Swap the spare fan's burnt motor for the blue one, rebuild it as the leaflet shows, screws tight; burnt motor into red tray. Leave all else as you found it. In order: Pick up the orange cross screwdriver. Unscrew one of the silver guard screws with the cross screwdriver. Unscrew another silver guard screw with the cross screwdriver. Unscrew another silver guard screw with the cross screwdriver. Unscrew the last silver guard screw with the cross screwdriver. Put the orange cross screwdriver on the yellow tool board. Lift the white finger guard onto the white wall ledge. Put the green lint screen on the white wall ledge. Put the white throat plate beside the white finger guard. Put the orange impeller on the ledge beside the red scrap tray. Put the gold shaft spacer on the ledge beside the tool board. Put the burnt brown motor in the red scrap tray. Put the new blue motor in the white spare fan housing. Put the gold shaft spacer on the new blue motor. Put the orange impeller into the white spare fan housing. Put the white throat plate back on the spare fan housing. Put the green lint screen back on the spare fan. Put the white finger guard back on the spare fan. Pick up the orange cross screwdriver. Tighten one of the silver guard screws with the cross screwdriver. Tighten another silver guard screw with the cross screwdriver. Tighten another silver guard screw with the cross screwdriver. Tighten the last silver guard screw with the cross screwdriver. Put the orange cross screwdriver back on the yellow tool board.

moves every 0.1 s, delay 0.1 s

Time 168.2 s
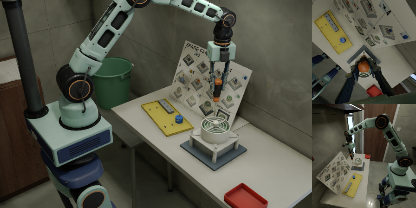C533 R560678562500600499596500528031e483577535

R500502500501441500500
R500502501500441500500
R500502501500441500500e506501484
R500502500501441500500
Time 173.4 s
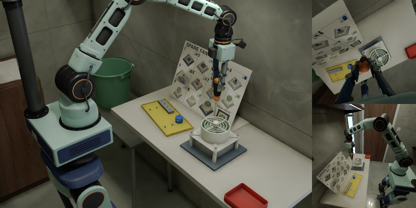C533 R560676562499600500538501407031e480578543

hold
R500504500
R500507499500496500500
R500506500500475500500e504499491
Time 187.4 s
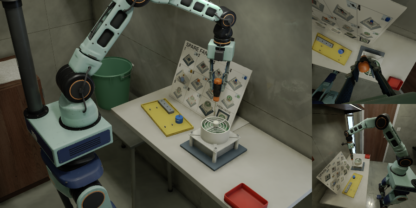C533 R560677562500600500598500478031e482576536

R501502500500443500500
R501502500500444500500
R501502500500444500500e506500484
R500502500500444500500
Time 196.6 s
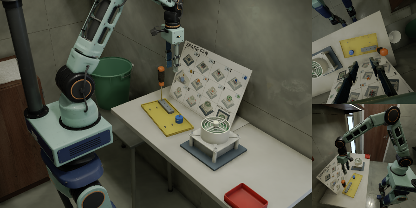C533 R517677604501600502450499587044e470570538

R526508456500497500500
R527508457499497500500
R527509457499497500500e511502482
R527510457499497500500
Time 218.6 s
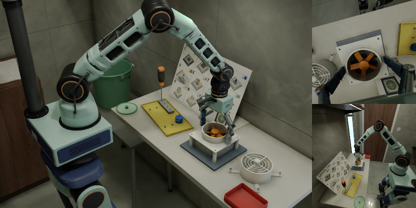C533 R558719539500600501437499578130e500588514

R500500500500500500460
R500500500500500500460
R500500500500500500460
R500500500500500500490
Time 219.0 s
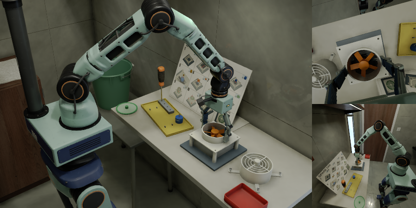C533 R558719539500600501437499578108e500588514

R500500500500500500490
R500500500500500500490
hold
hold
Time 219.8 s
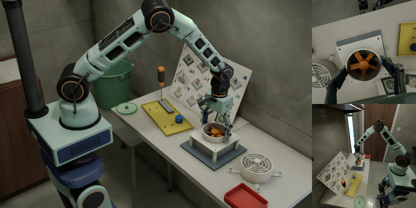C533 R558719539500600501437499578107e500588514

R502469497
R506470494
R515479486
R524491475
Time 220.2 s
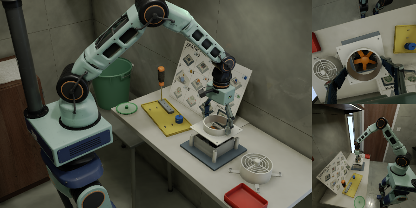C533 R559707538500600501437499578107e495582512

R531502468
R534506465
R534507464
R534507463500501499500
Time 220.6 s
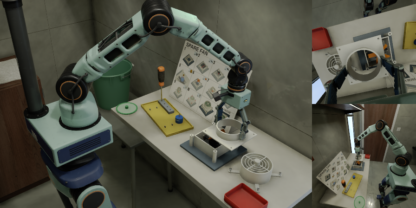C533 R572706525499600501437498578107e501589506

R535508463
R534509465
R529512470
R522516476499501499500
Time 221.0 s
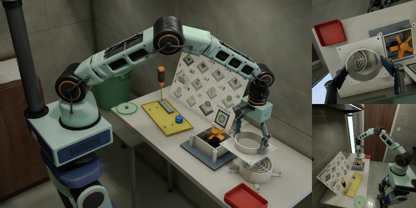C533 R587710509499600502438498578107e509602500

R513516486
R505512495
R501506500
hold
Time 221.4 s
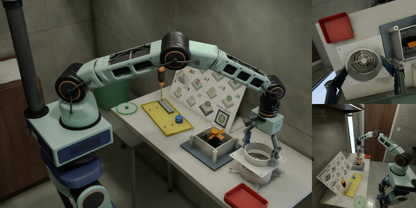C533 R594716502499600501439499579107e513611498

hold
hold
hold
hold
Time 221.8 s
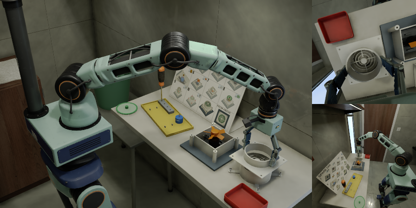C533 R594717502500600501439499579107e513611498

hold
R500507500
R500513500
R500513500
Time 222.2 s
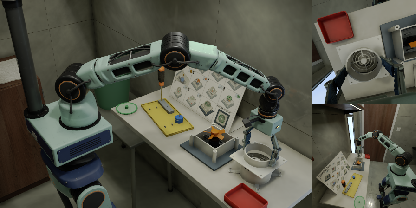C533 R594718502500600501439499579107e513612498

R500508500
hold
R500501500
hold
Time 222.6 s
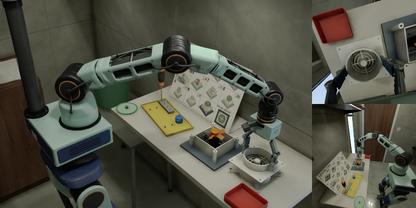C533 R594722502500600501439499579107e514614498

hold
R500500500500499500523
hold
R500500499500500500500
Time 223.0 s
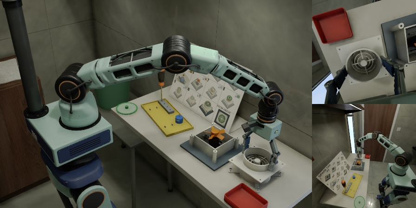C533 R594722502500600501438499579108e514614498

hold
R500500500
hold
hold
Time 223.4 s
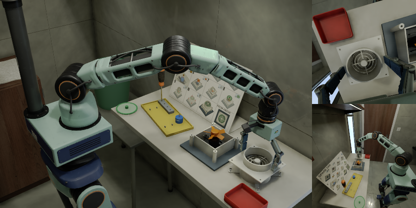C533 R594722502500600501438499579131e514614498

hold
R500494500
R500483500e495491497
R498473502e493485497
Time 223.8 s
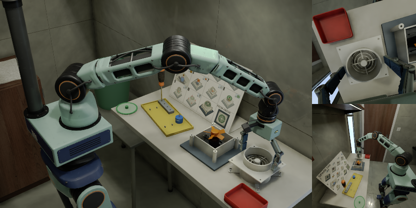C533 R594721502500600501438499579131e514614498

R494469505
R487472513
R478481524
R471489531
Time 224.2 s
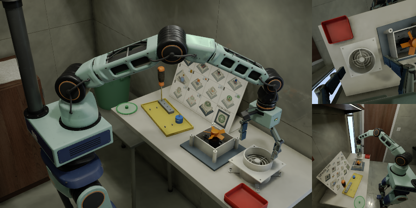C533 R591709505500600501438499579131e510604498

R467492535
R467493535
R467494535
R467495534
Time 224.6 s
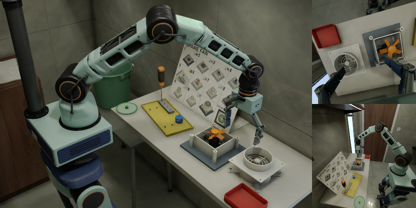C533 R577705519500600501438500579131e502591504

R466494535
R469498532
R476505525
R484510517
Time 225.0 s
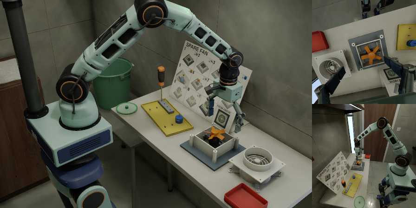C533 R563703534500600501438500579131e494582511

R492511508
R497509503
hold
hold
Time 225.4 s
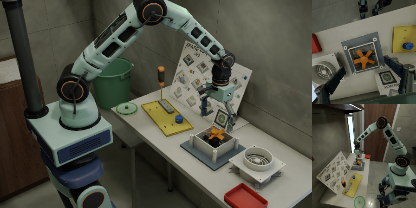C533 R558707539500600501438499579131e494582513

hold
hold
hold
hold
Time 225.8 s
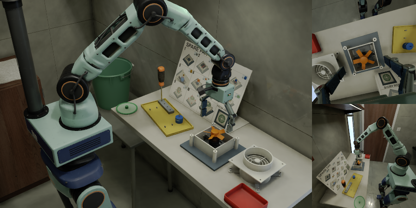C533 R558707539499600501438499579131e494582513

hold
R501509499500499500460
R501517499500499500460
R501516500500500500460
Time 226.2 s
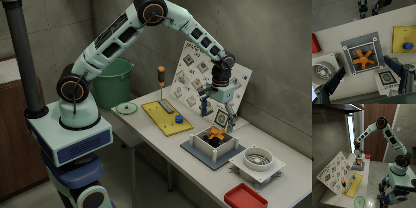C533 R558708539499600501438499578131e495583513

R500510500500500500460
R499505500500500500460
R500502500500500500460
R500500500500500500460
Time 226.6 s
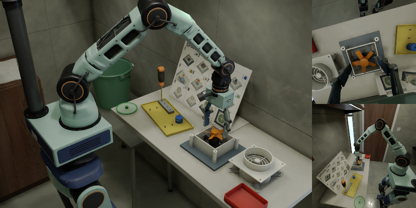C533 R558714539499600501438499578084e497585514

hold
hold
hold
R500500500500500500460
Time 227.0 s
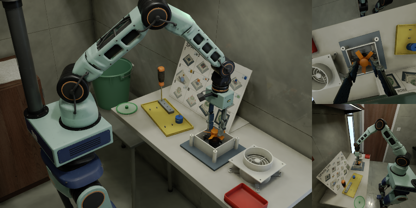C533 R558714539499600501438499578044e497585514

R500500500500500500460
R500500500500500500462
hold
hold
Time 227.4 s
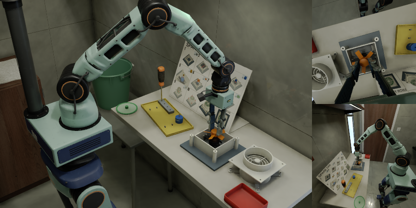C533 R558714539499600501438499578031e497585514

hold
R500488500
R500476498
R498474491
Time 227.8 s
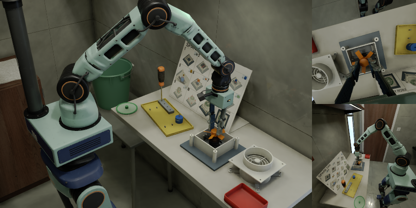C533 R558712539499600501438499578031e496584513

R496481482
R495493468e491491481
R493504457e494495476
R492510451
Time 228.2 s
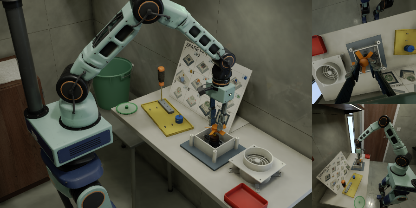C533 R557704531500600501437499578031e491579509

R493510452
R496513453
R500518453
R505525456499501500500
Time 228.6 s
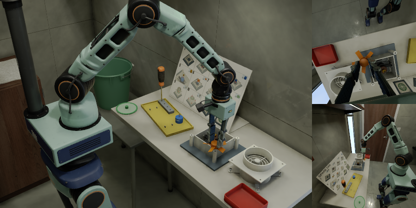C533 R554708510500600501437499578031e490579498

R508530462
R508534471
R507535479
R504529488
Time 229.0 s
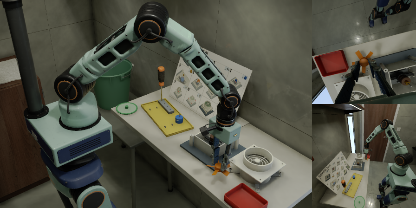C533 R557721493499600501438499579031e497588490

R502521496
R500514499
R500509500
R500504500
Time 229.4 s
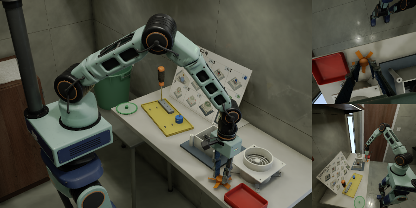C533 R558732489499600500438499579031e501594488

R500501500
hold
hold
R500501500500500500513
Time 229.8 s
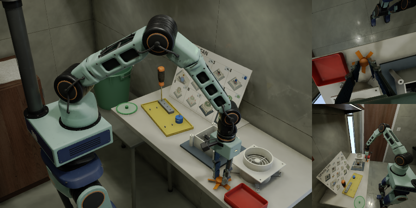C533 R558733489500600500438499579031e502595488

hold
hold
hold
hold
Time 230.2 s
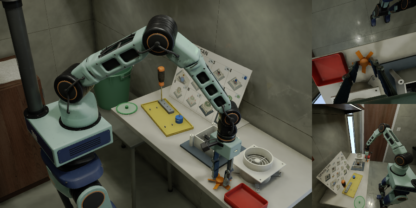C533 R558733489500600500438500579044e502595488

hold
R500493502
R500479503
R500469512
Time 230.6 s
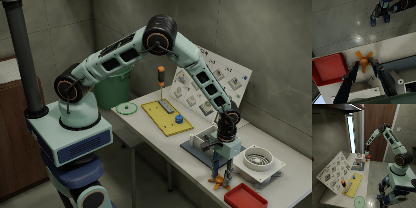C533 R558732490500600500438499579044e501594488

R499467526
R500471539
R501477545
R501481548
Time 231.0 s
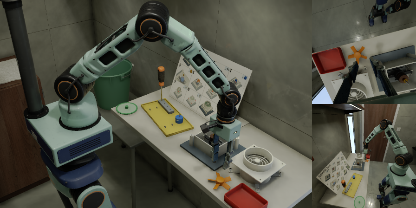C533 R558718500500600500438500579044e496586494

R501483550501500500500
R500484549
R500484548
R501486544e499498517
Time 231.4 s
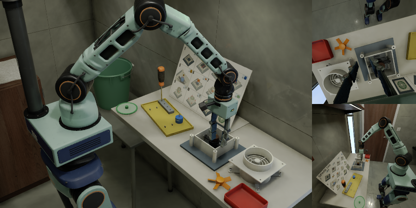C533 R558710522500600501438499579044e494582505

R501493537
R500502525
R500508512
R500509504
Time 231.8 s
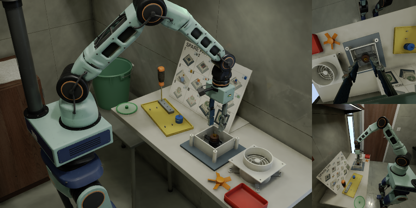C533 R558707538500600500438499579044e494582512

hold
hold
hold
hold
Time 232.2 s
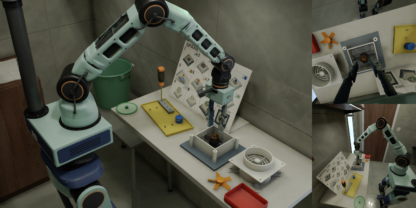C533 R558709539500600501438499579044e495583513

hold
hold
hold
R501507500500500500484
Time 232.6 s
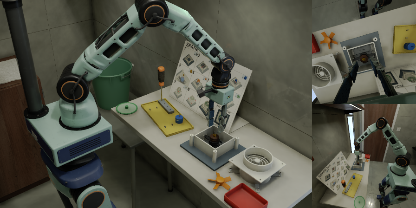C533 R558709539500600501438499579044e495583513

R501515500
R501518500
R500516501
R500512500
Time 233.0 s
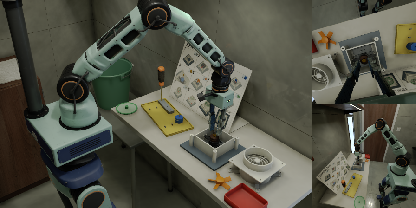C533 R558714539500600501438499579028e498585513

R500508500
R500504500
hold
R500500499
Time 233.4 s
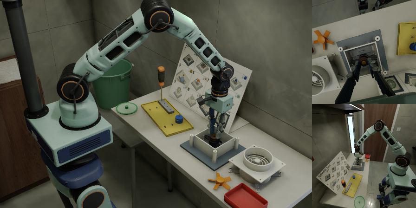C533 R558718539500600501438499579028e499587514

hold
hold
hold
R500500500500499500472
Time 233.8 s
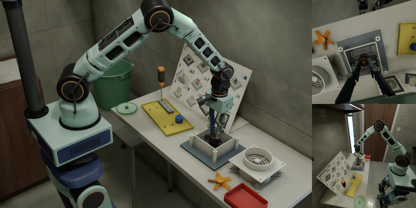C533 R558718539500600501438499579028e499587514

hold
hold
hold
hold
